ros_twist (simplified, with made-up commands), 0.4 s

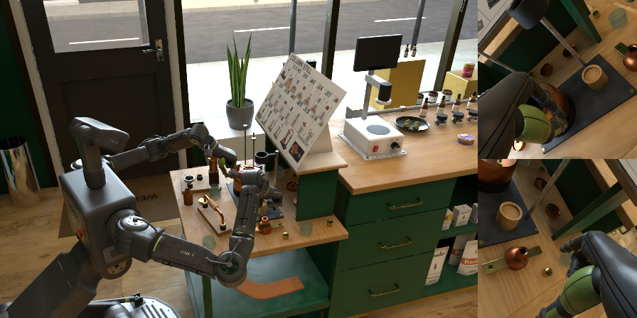R 521 -278 152, 0 0 -100, 96 26 0, 72, tips 15 -12 123, 15 106 124, 6 44 75, -10 40 67, -21 39 59. L 533 -16 172, 5 4 -100, -92 39 -3, 0, tips 14 -40 124, 17 -52 126, 7 -44 66, -10 -42 58, -22 -41 53. Base. Camera -263 -1205 1074, 50 70 -50, 81 -58 -1

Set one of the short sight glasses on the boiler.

right_twist: {linear: {x: 0.000, y: 0.000, z: 0.000}, angular: {x: 0.00, y: 0.00, z: 0.00}}
right_gripper: {position: 0.072}
right_thumb: {thumb_x: 0.000, thumb_y: 0.000, thumb_z: 0.000}
right_index: {index_x: 0.000, index_y: 0.000, index_z: 0.000}
right_middle: {middle_x: 0.000, middle_y: 0.000, middle_z: 0.000}
right_ring: {ring_x: 0.000, ring_y: 0.000, ring_z: 0.000}
right_little: {little_x: 0.000, little_y: 0.000, little_z: 0.000}
left_twist: {linear: {x: -0.166, y: -0.155, z: -0.052}, angular: {x: 0.17, y: -0.10, z: -0.64}}
left_gripper: {position: 0.016}
left_thumb: {thumb_x: 0.000, thumb_y: 0.027, thumb_z: 0.001}
left_index: {index_x: -0.003, index_y: -0.028, index_z: 0.000}
left_middle: {middle_x: 0.000, middle_y: 0.001, middle_z: 0.013}
left_ring: {ring_x: 0.000, ring_y: 0.004, ring_z: 0.014}
left_little: {little_x: -0.001, little_y: 0.001, little_z: 0.008}
cmd_vel: {linear: {x: 0.000, y: 0.000}, angular: {z: 0.000}}
